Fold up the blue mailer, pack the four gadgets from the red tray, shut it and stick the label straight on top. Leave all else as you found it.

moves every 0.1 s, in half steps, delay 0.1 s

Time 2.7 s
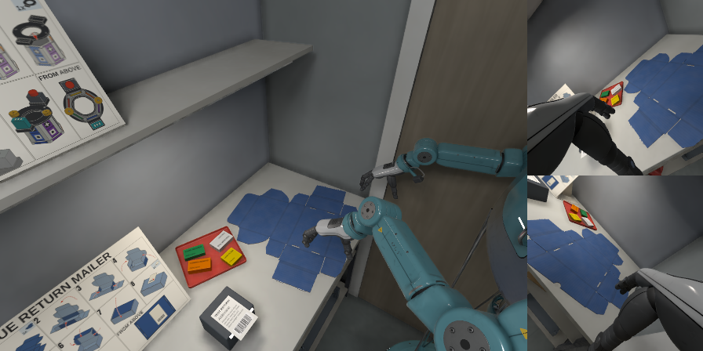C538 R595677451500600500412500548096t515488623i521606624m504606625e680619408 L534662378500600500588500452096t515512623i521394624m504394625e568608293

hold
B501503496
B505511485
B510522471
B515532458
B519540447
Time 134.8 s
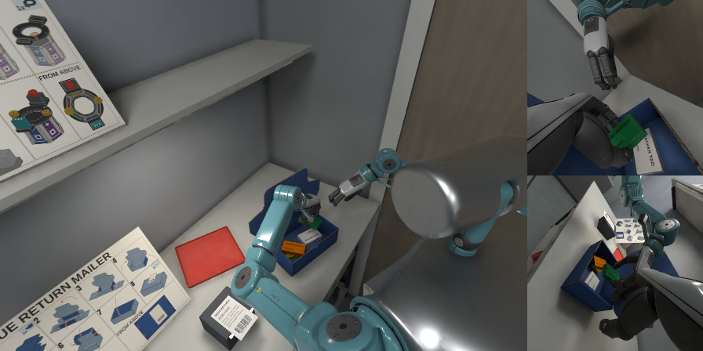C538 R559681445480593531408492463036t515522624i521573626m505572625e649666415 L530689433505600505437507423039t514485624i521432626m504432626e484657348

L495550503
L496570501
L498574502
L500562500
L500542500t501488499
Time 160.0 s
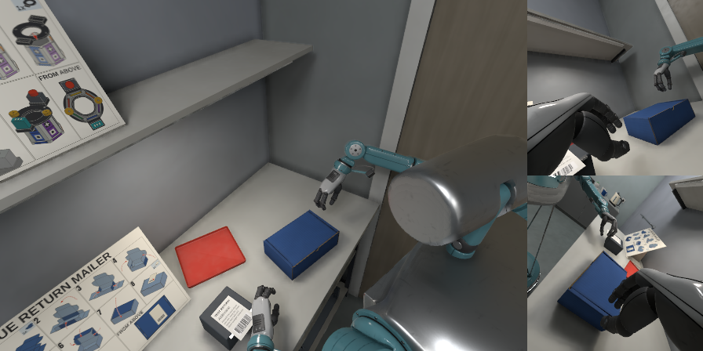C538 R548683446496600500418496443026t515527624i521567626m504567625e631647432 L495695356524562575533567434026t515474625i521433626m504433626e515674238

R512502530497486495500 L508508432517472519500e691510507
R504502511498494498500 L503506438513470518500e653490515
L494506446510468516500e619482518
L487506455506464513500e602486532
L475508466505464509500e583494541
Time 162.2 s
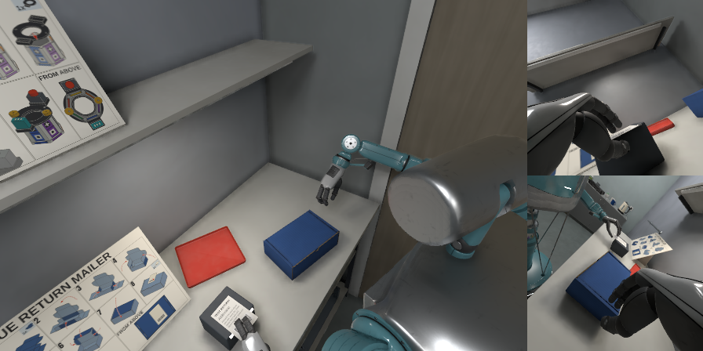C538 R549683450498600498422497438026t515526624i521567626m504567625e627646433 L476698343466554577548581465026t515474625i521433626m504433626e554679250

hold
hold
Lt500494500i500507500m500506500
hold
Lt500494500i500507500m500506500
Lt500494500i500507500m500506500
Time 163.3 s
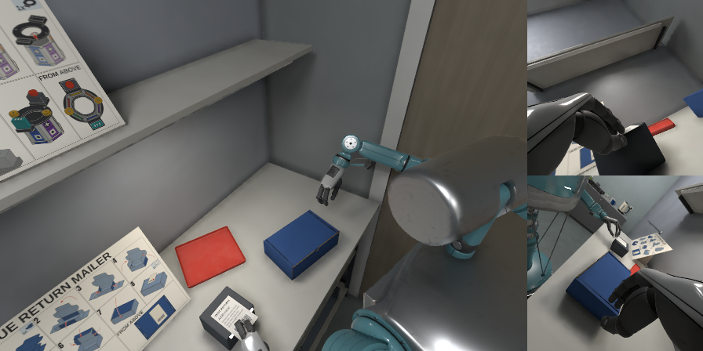C538 R550683450498600498422497438026t515526624i521567626m504567625e627646433 L476698343466554577548581465005t515463625i521447626m504440625e554679250

Lt502486495i499510496m500507498
Lt503477489i498516492m500510496
L500502500500500500500t503476488i498518491m500511495
Lt503479490i499519491
L498508498498500500500
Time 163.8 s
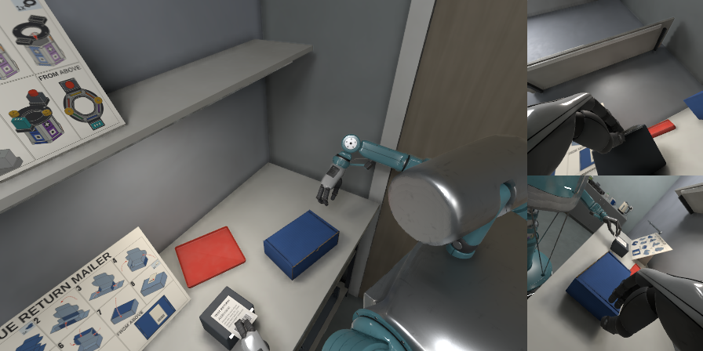C538 R550683450498600498422497438026t515526624i521567626m504567625e627646433 L476697343466552578547581466000t515458623i521448625m504442625e554679250

hold
hold
hold
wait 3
L498502500
L498492500
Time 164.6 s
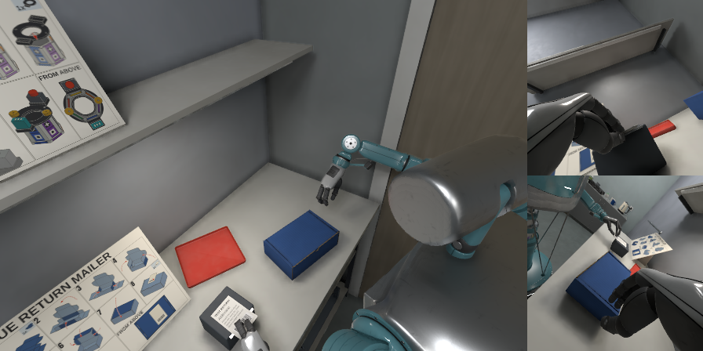C538 R550683450498600498422497438026t515526624i521567626m504567625e627646433 L476697343466552578546582466000t515458623i520448625m504443625e554679250

L498482500500500500500
L496472501502500502500i499519491m501506498
L493464503503500505500
L491460507505500507500t502488495i499514493m501502500
L486456510505500507500t501489495m500502499
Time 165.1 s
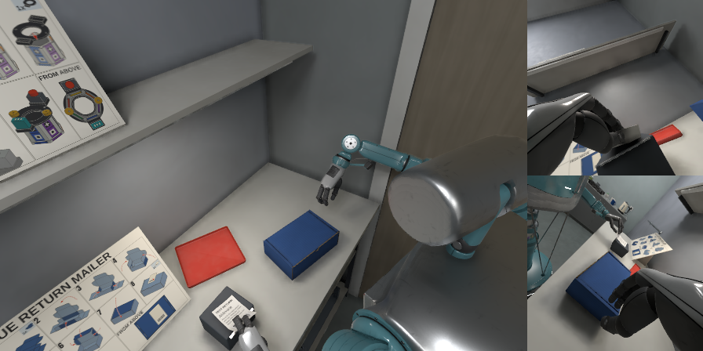C538 R550683450498600498422497438026t515526624i521567626m504567625e627646433 L474690344465550579544584467000t515458623i520449625m504445624e551679248

L482454513505500507500
L477454517507500509500t503488496
L473454520507500509500
L470458522507498509500
L470462522507498509500
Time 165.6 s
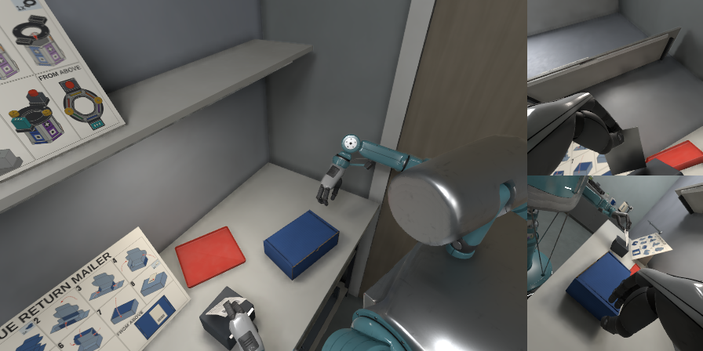C538 R550683450498600498422497438026t515526624i521567626m504567625e627646433 L468677348461543581538588472000t513458623i517449625m504445624e541682248

L477472517505500507500
L489486508
hold
hold
hold
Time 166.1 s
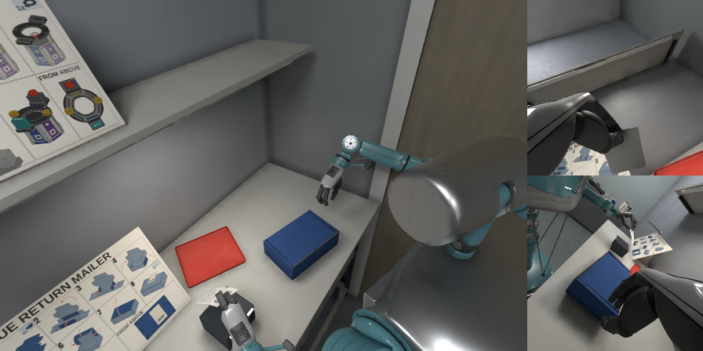C538 R550683450498600498422497438026t515526624i521567626m504567625e627646433 L465673351460540582535590474000t513458623i517449625m504445624e536684250

L507498521500508498500
L516494543498516498500
L525492562494524497500
L531490574495528495500
L535488578495526495500e381486512
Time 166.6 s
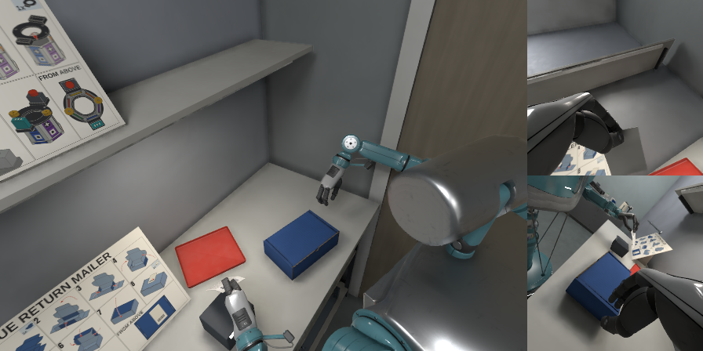C538 R550683450498600498422497438026t515526624i521567626m504567625e627646433 L470672363474543587532588466000t513458623i517449625m504445624e517683248

L539488577492522497500t504486494i502517492e389486527
L545488576490516497500t505483493i502518491m500503499e395484539
L548488572490512497500t505481491i501519490m500504498e397482549
L550488568490510498500t503481491i498516491
L555490567490506500500t503480491i497517492m500507497
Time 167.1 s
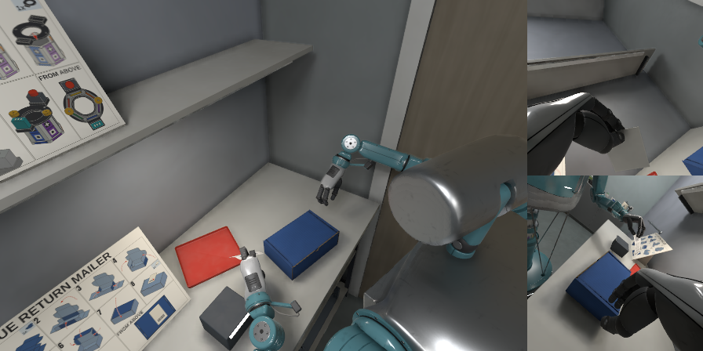C538 R550683450498600498422497438026t515526624i521567626m504567625e627646433 L482669383487550586529584455000t515458622i521450624m504444625e490679260

L558488568492502501500
L561490566492500501500e492526592
L565492563492496501500e516536595
L568494561492494501500e534538596
L570496557494492501500
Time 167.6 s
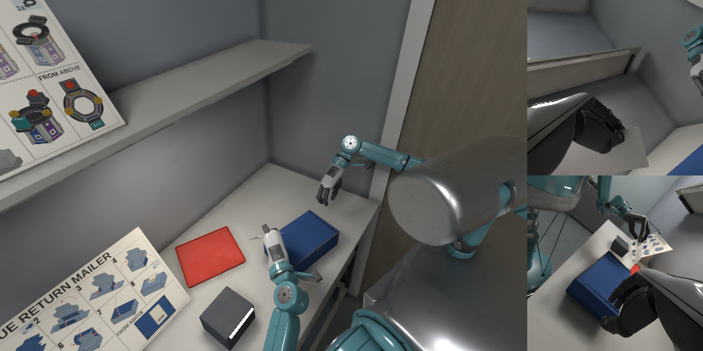C538 R549683450498600498422497438026t515526624i521567626m504567625e627646433 L499667400485556581530581449000t514458623i522450625m504445625e490686284

L570500555498492502500t503483493i497515493m501505498
L573506552502492502500t503488496i497512495m501503499
L573510550506492503500i497512494
L574518546512496502500t503487495i498513494e562516542
L571526541518500503500i500515493e550510528
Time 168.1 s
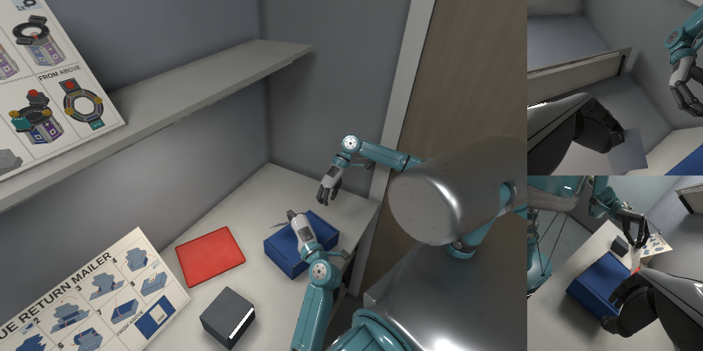C538 R550683450498600498422497438026t515526624i521567626m504567625e627646433 L518669414478553582532583454000t513458623i519450625m504445625e508693302

L560528533522504503500e543508513
L547528523522506501500i499513494
L526518512514506500500i497511495
hold
hold
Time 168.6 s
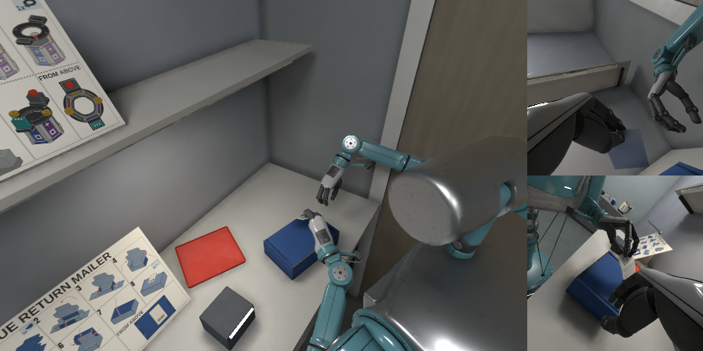C538 R550683450498600498422497438026t515526624i521567626m504567625e627646433 L528674419480541589529589465000t514459623i523451625m505444625e515695303

hold
hold
hold
Lt505487495m500504498e487496504
L500500500e461490514
Le446482524
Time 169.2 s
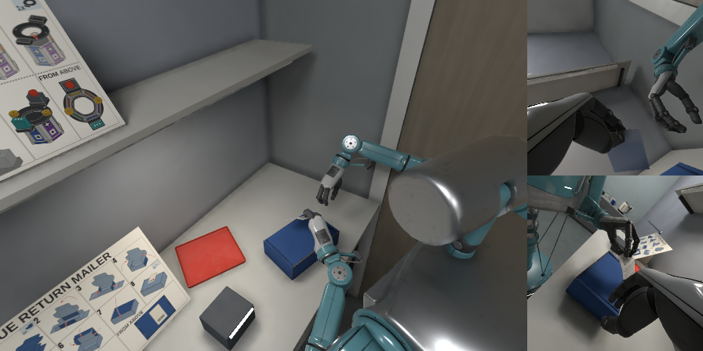C538 R550683450498600498422497438026t515526624i521567626m504567625e627646433 L528674419480541589529589465000t514459623i523451625m505444625e514694304

Le441478527
Le445476528
Li497512494e462482521
hold
hold
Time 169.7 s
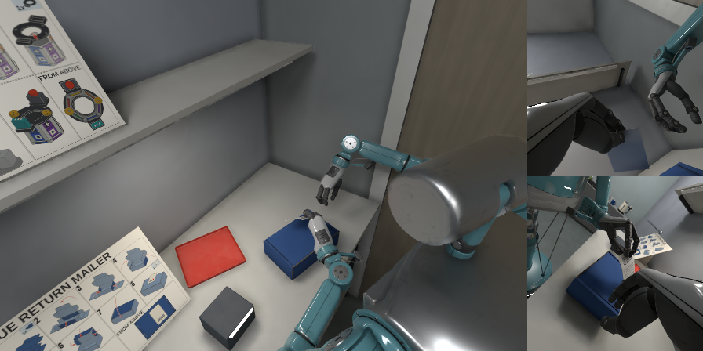C538 R549683450498600498422497438026t515526624i521567626m504567625e627646433 L528674419480541589529589465000t515459623i522451625m504444625e501689310

hold
L502506500507494491500
L502510498515486484500
L504514499519482481500
L504516499519482479500
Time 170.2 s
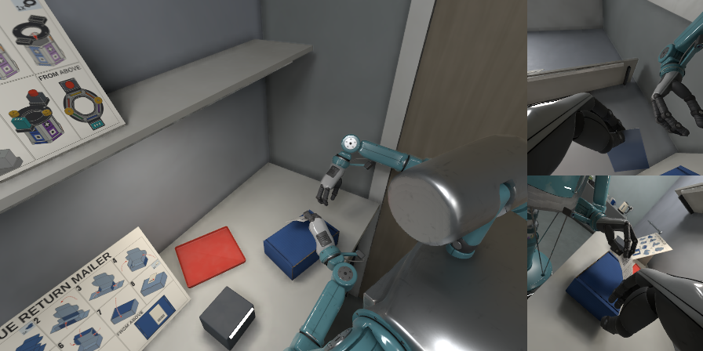C538 R550683450498600498422497438026t515526624i521567626m504567625e627646433 L528676419477535591540588476000t515459623i522451625m504444625e507691311

L505522497516484476500
L505526497510486477500
L505534495498492484500t506486495i497513494
R496500497 L507536493493498491500
R480502485 L507536491491500493500
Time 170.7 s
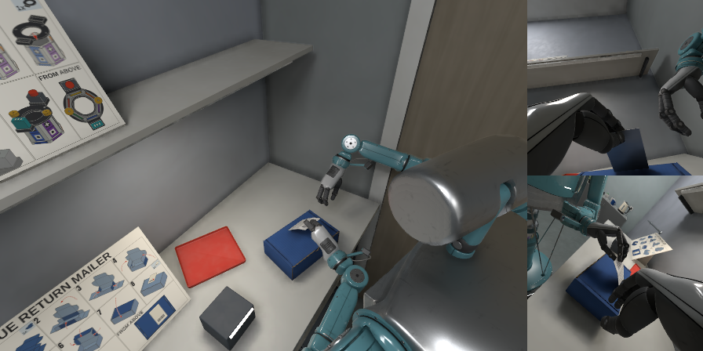C538 R549683450498600498421497438026t515526624i521567626m504567625e627646433 L530683418474535590556581485000t514459623i517450625m504445625e516693310

R462504468 L507534491491500493500i502515493e505502493
R441508450 L505532493491500493500
R425510438e452506495 L505530493493500495500
R417512433e444506494 L505528493493500495500i496512494
R423514438 L505524495493500495500t502485494i494510495
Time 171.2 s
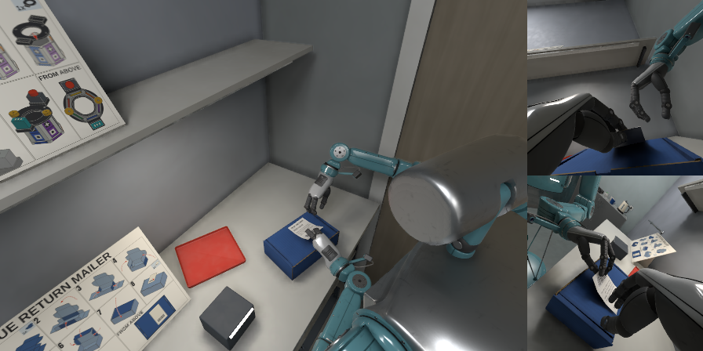C538 R533685437498600498422497438026t515526624i521567626m504567625e617647432 L531692416476543587561577479000t518460624i525452625m504445625e517694308

R443526449 L503514496495500495500
R463536462 Li498513494
R480540473
R487536482
R493530493
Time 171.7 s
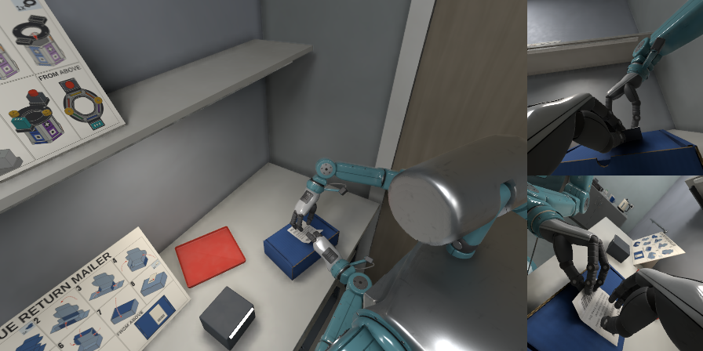C538 R523694427498600498422497438026t515526624i521567626m504567625e610652429 L532694415477545586562575478000t517459624i524451625m504445625e518694307

R498524498
R502514500
Lt504482492
Lt504480491i495514493m500505498
R502512498500498500500t499499501 L502498500t505477489i495516491m500506497
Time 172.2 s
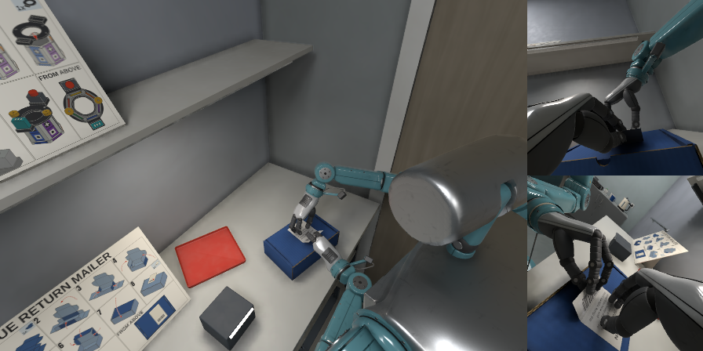C538 R523696427498600498421497438025t516527624i521567626m504567625e609653428 L532694416477545586562575477000t516459623i524451625m504445625e518694307

Rt498499501
Lt504483493i496514493m500505498
Rt498498501 Lt502494498i500505498m500502499
R500512500 Lt501501500i501500500m500499500
Rt498498500 Lt500502500i501499500m500498500
Lt501502500i501498500m500498500
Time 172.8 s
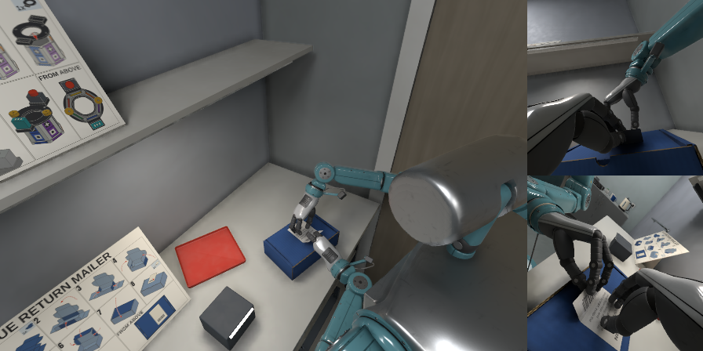C538 R523696427498600499422498438026t516527625i521567626m504567625e609653428 L532694416477545586562575478000t515461624i523450625m504444625e518694308

Lt501502500i501497500m500497500
Lt501505500i501492500m500494500
L500500500t501507500i500490500m500496500
Lt501508500i498491500m500497500
Lt502507501i498495501
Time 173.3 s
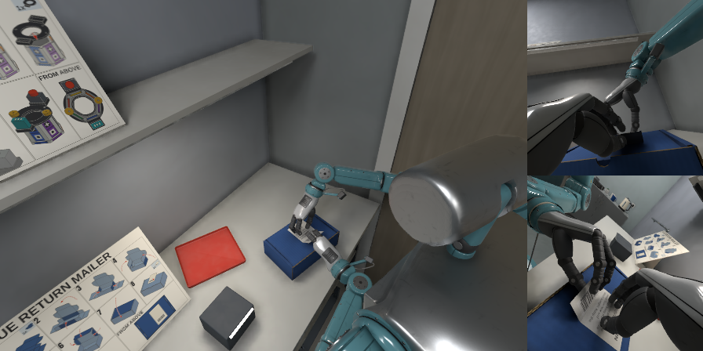C538 R523696427498600499422498438026t516526624i521567626m504567625e609653428 L532694415477545586562575478012t514467624i524442625m504439625e518694307

Lt502505501i498498501
Li498499501
Rt497499501 Lt503503501
Lt503502501i499500500
hold
Rt497499500
Lt503501500
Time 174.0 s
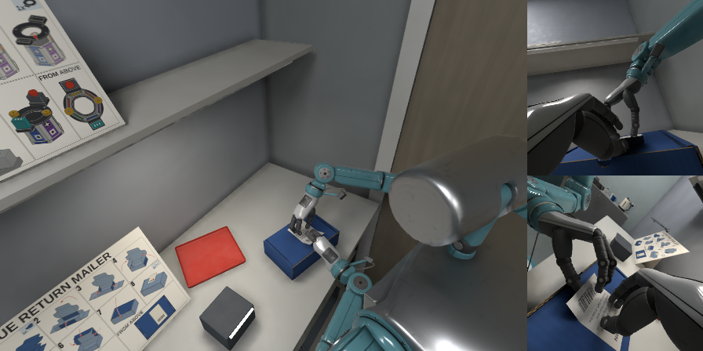C538 R523696426498600499422498438026t515526625i521567626m504567625e609653428 L532694415477545586562575478018t514471625i521438626m504438625e518694307

hold
Lt503500500
L505498497
L507496491
L510492487t502499500
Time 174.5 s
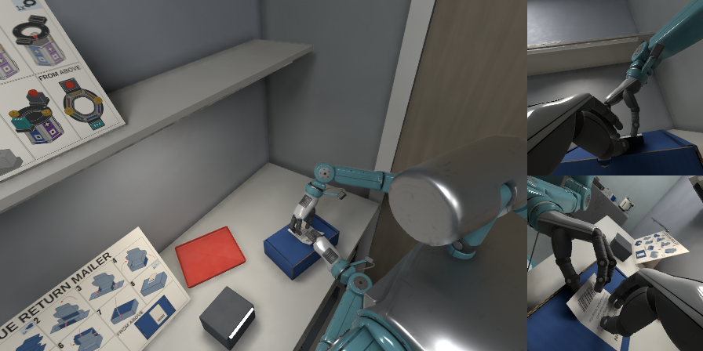C538 R523696427498600499422498438026t515526624i521567626m504567625e609653428 L533693414477545586562575477018t517471625i521438626m504438625e518694307

L507492483t499497500
L498492475
L489490464t498498500
L479490452
L468490447e463500452
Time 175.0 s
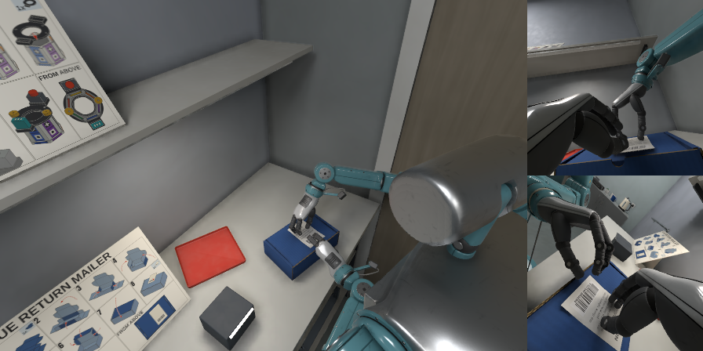C538 R523696427498600499422498438026t515526624i521567626m504567625e609653428 L531690406477545586562575477016t515469625i521438626m504438625e516695299

L454492444e451494448
L446492445
Rt497498500 L448494456
L458496467
L476498484
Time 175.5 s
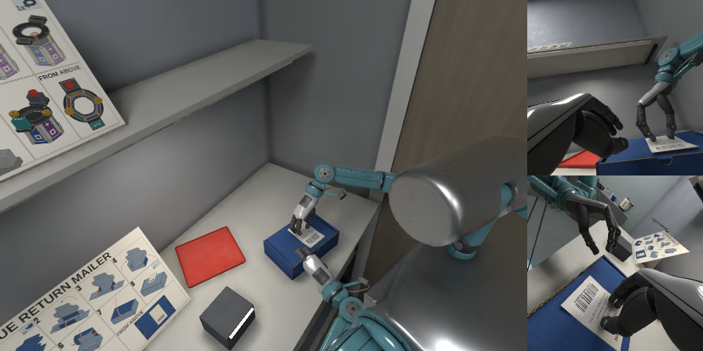C538 R523696426498600499422498438026t515526624i521567626m504567625e609653428 L519688393477545586562575477015t515469625i521438626m504438625e504693286

hold
L500502502
hold
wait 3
L497502504
hold
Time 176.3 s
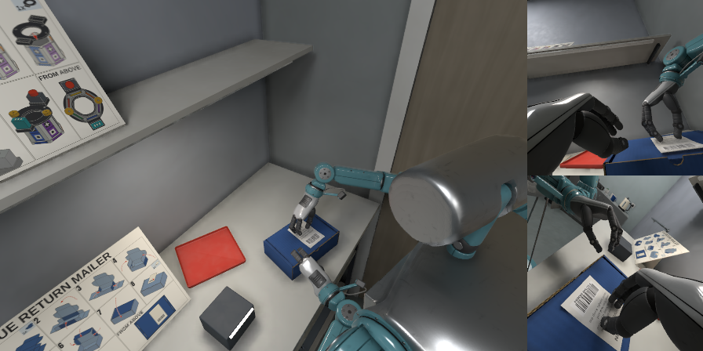C538 R523696426498600499422498438026t515526624i521567626m504567625e609653428 L518688392477545586562575478015t515469625i521438626m504438625e504692285

hold
hold
R499498506 L486494488t500505500i500495500m500495500
R494486511 L472488473t500511500i500489500m500489500
R485486522t498499501 L463484462t500516500i500484500m500486500
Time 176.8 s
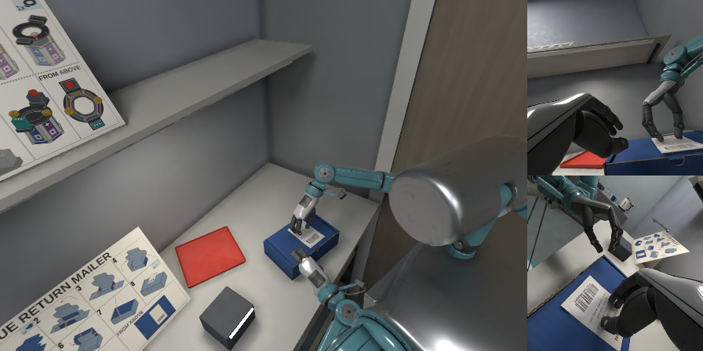C538 R523695427498600499422498438027t513525624i521567626m504567625e608652428 L516688391477545586562575478019t515470625i521436626m504436625e501691283

R478498527t502501500 L460480459t500513500i500486500m500487500
R485512520 L458480459i500492500e457472461
R493518509 L458482459e457470461
R500514502 L463482462e463470462
L469486467m500499500e471472467
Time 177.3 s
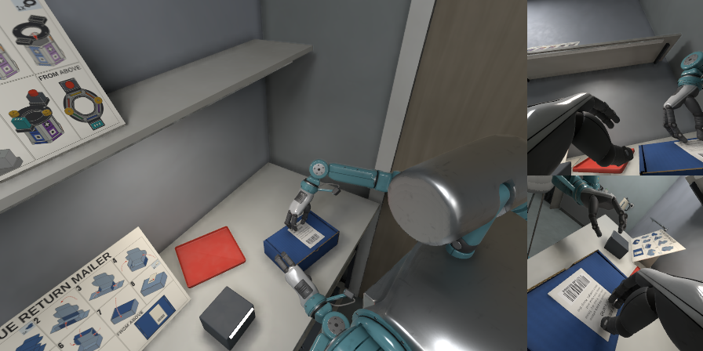C538 R519695432498600498422497438026t515526624i521567626m504567625e604651428 L506683380477545586562575477049t515485625i521421626m504421625e490684272

R503498496 L478492483
R508488489
R520484477 L500500500
R532492464
R530504464
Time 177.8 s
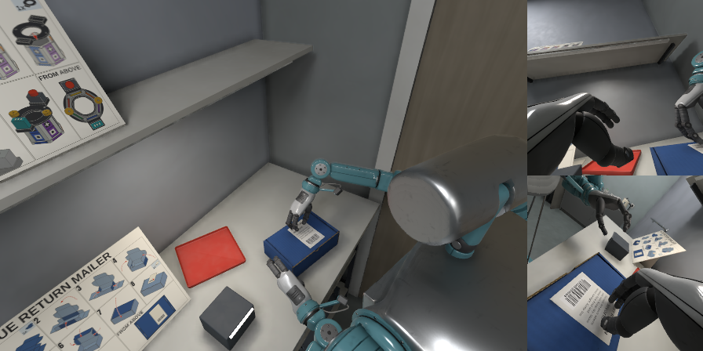C538 R522693428498600499422497438026t515526624i521567626m504567625e609653429 L502681377477545586562575478050t515485625i521421626m504421625e488682269

R523512471e530508503
R513518484
R505520495
R500514500
R500510500
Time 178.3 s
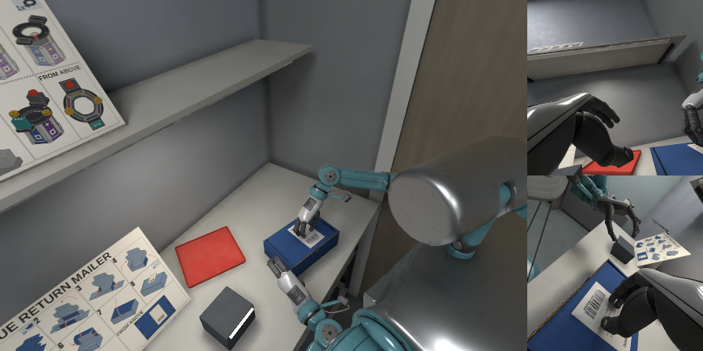C538 R526696423498600499422497438026t515526624i521567626m504567625e613654429 L502681377477545586562575478050t515485625i521421626m504421625e488682269

R502498498
R507486493
R515482480t501500500
R525490467
R525504469
